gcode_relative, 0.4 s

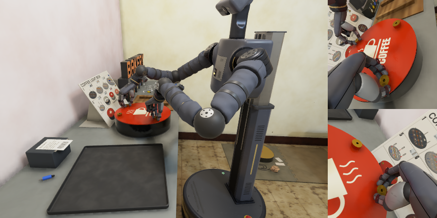R 609 -173 98, 1 1 -100, 92 39 2, 17, tips 17 30 124, 23 61 124, 6 63 125, -10 41 57, -22 42 51. L 438 29 99, 1 -1 -100, -41 91 -1, 20, tips 15 -29 124, 24 -64 125, 5 -63 124, -10 -41 57, -22 -41 51. Base. Camera 482 927 504, -8 -92 -37, -100 9 0

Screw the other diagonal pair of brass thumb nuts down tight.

T1 G91 G1 X0.3 Y-1.0 Z0.6 A0.0 B0.2 C-33.5 S2.7
T1 M100 (ring) -0.9 0.7 -1.0
T2 G91 G1 X-0.8 Y0.0 Z0.0 A0.2 B-0.4 C-32.0 S3.5
T2 M100 (thumb) -0.1 -4.6 -1.9
T2 M100 (index) -0.8 2.4 -1.6
T2 M100 (middle) -0.2 1.4 -0.3
T2 M100 (ring) 0.3 -1.7 -0.6
